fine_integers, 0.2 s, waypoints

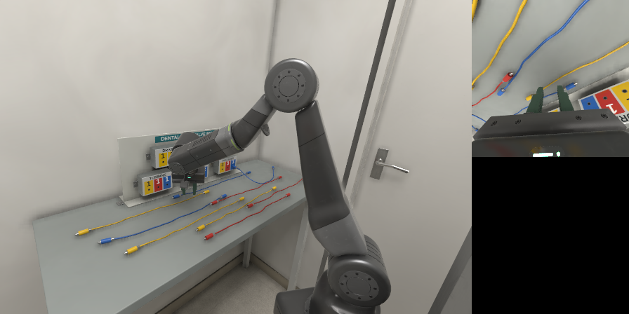R 496 371 905, 42 -3 -91, 7 100 0, 27. Base. Camera -254 387 1298, 92 -23 -31, -22 -97 8
49644,37058,90469,923,27080,-240,2747,0,0,0

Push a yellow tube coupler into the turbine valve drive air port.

52880,33545,90753,4935,26673,-1075,2747,-20,-13,-5
